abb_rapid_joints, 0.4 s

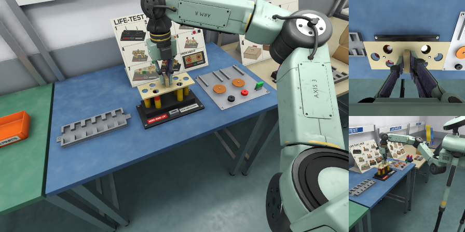R joints 40 115 -84 87 -65 97 51, 748 74 135, -1 0 -100, -1 -100 0, 13. Torso joints 601. Base. Camera 236 232 517, 63 -22 -74, -39 -92 -5
MoveAbsJ [39.6,115.2,-83.7,86.8,-64.5,97.2,50.6], vmax, fine, tool0;
g_MoveTo 13.2;
Set_torso [601.1];
Set_base [0.0,0.0,0.0];

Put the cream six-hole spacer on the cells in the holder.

MoveAbsJ [40.1,113.4,-85.2,89.2,-66.0,94.9,51.4], vmax, fine, tool0;
g_MoveTo 0.3;
Set_base [-0.1,0.3,0.0];
